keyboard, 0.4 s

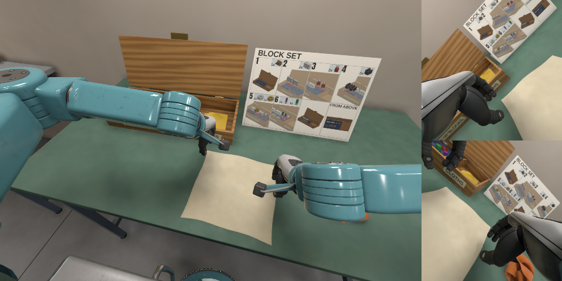R 177 406 208, -1 100 0, 28 0 96, 33, tips 15 23 124, 21 71 125, 4 71 125. L -13 380 323, 0 100 1, -27 0 -96, 34, tips 15 -22 124, 21 -72 126, 4 -72 125. Base. Head 12 48. Camera 493, 0 74 67, 100 0 0

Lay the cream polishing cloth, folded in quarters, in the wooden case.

R> a5 f38 L> a10 f46 s47
